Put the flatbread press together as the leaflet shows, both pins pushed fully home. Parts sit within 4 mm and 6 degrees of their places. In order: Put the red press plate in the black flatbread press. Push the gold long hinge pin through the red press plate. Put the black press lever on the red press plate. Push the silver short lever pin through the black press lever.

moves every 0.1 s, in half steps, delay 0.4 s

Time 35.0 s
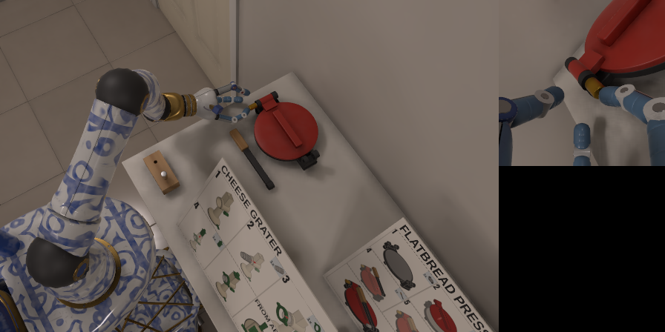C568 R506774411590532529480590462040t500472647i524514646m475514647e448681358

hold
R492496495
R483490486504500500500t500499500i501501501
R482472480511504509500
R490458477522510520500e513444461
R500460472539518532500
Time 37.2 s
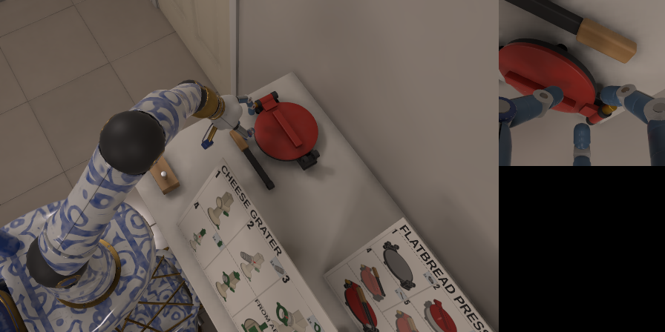C568 R508763388548585520462499593042t500471647i525515647m475514647e463653319

R512512473505574535500
R512516473501572532500
R510522473499570530500e533532495
R508528477498562526500
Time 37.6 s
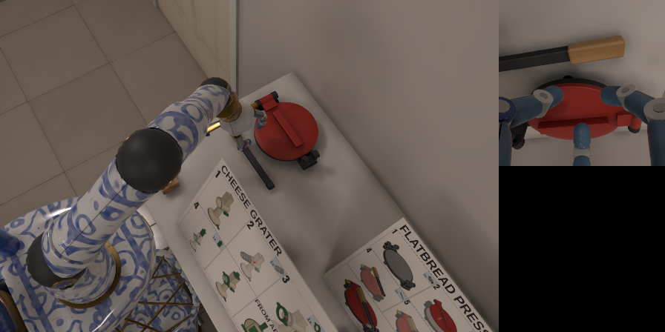C568 R510765382529595513517482597042t500471647i525515647m475514647e469655313

R510534481496548520500
R505534488497526510500
R503528494
R500516496
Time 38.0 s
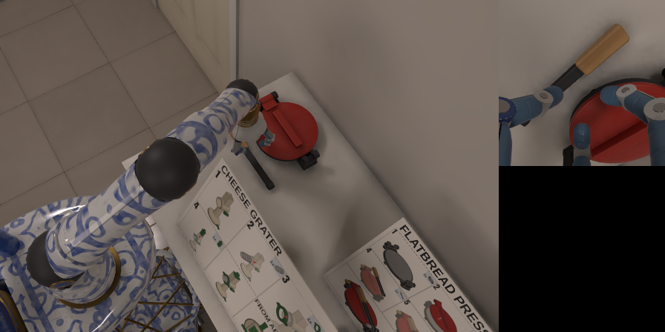C568 R512768376510599504569490571042t500471647i525515647m475514647e476661312

R500504500500500500500
hold
hold
R498508500498500500500
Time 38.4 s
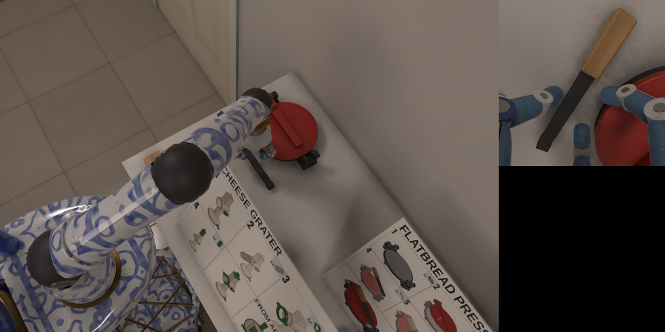C568 R513776373501600501584499554042t500471647i525515647m475514647e480667313

R498516502
R498522502
R498524500
R500520500
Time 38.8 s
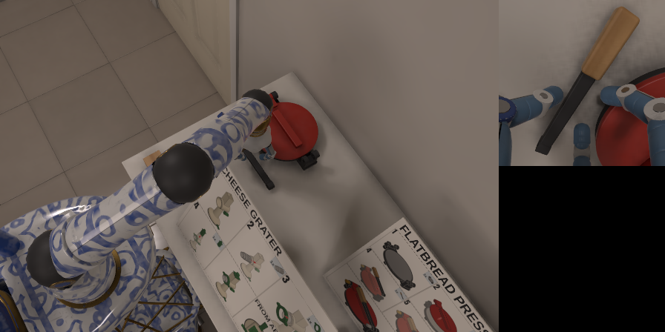C568 R513776373501600501584499554042t500471647i525515647m475514647e480667313

R500516500
hold
hold
hold
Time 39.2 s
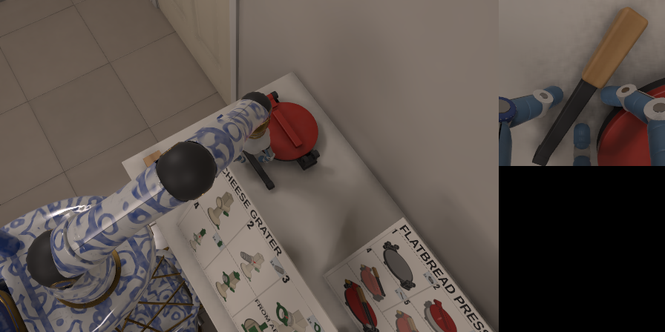C568 R512781373501600500585499553042t500471647i525515647m475514647e481669315

R500500500t500506500i494496500m505497500
Rt500512500i490493500m510494500
Rt500513500i489493499m510494500
Rt500505498i493496497m506497498
Rt500512494i484490491m515491491
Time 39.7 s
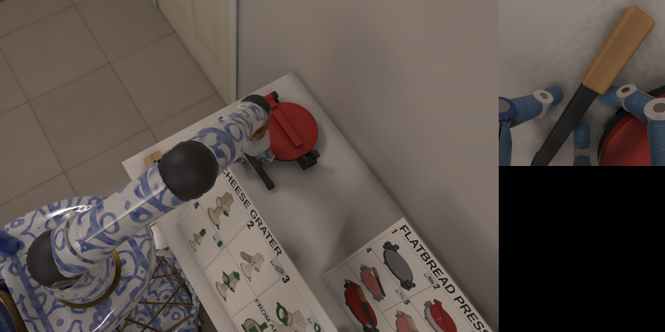C568 R512783373501600500584499553042t500471647i525515647m475514647e482670316

Rt500521488i476484483m524484483
Rt500525485i475483481m525483481
Rt500521488i490488492m510488492
R500494500t500518491i490489492m510489492
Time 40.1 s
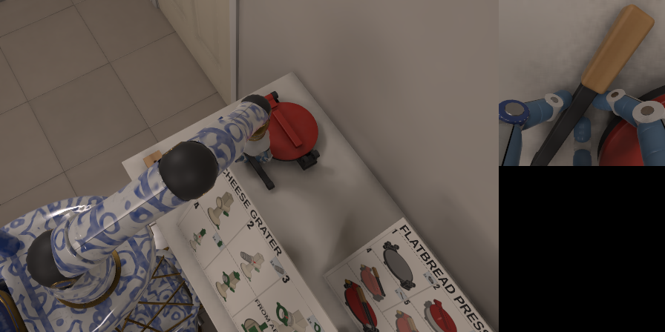C568 R512783373501600500585499553023t500480647i516510647m484510647e482670316

R500490500m510489492
R500482500
R500474500
R500468500
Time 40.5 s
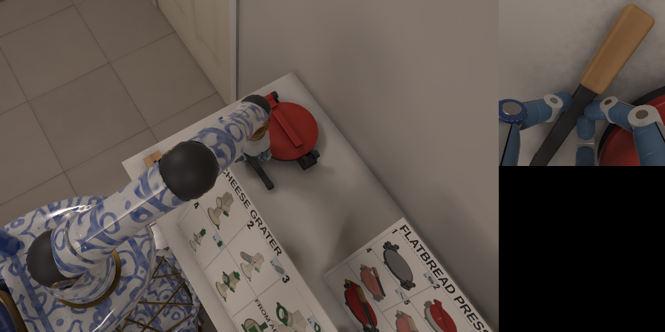C568 R512783373501600500584499553010t500481646i506508642m494508642e482670316

R500470498t500520489i487488489m513488490
R500480498498500502500t500522488i485486487m515487488
R500490500t500524486i482485484m517485485
R500496502500500500500
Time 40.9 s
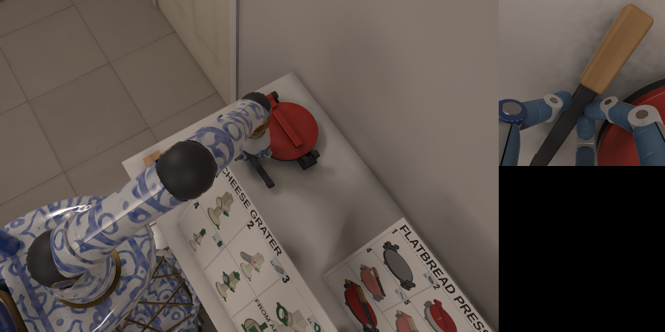C568 R512780373501600500585499553010t500481646i506508642m494508642e481669315

hold
hold
R500488500
R504476502
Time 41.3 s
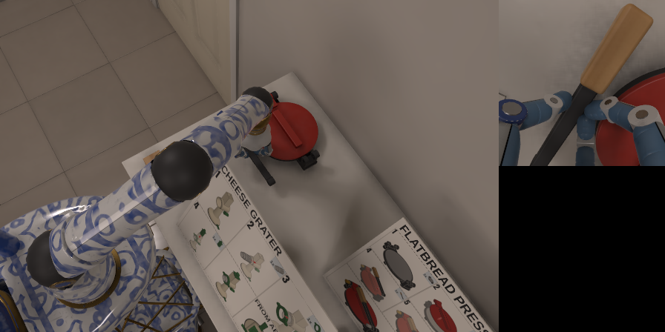C568 R512775373500600499584500553010t500481646i506508642m494508642e480667314

R521464516502500504500e510510495
R540456530501500508500
R563452538501500510500
R579454543501502508500
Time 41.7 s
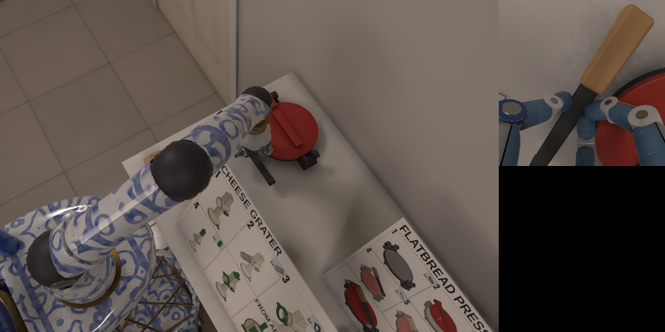C568 R512774373501600500584500553010t500481646i505508642m494508642e479666314

R579460541502502504500
R571470538t500524486m518485484
R556488531
R540508524500502498500
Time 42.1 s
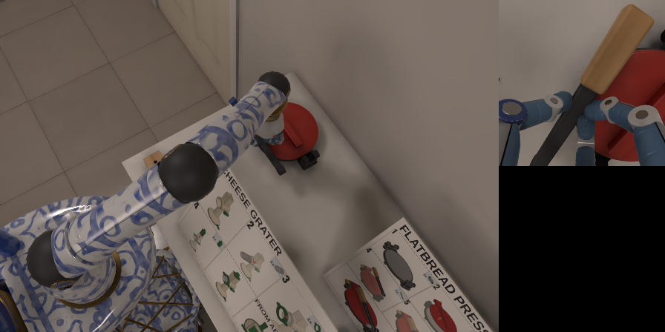C568 R521765379496600500584504554010t500481646i505508642m494508642e482671315

R523518512
R510520505
R502512502
hold
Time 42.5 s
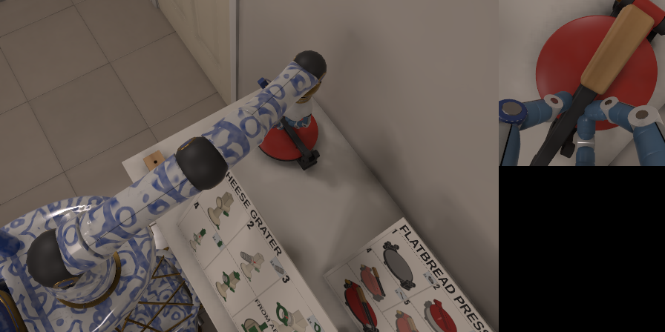C568 R536759387493600501585506553010t500481646i505509642m494509642e486686326

hold
Ri482484483
hold
R502502500
